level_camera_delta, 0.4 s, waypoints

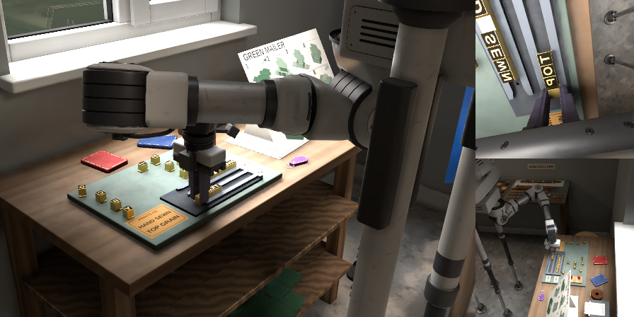R -67 573 994, 0 100 0, 76 0 -65, 17. Base. Camera 618, 1 44 90, 100 -3 0

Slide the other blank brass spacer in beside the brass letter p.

R512501515500500500511 B500500500
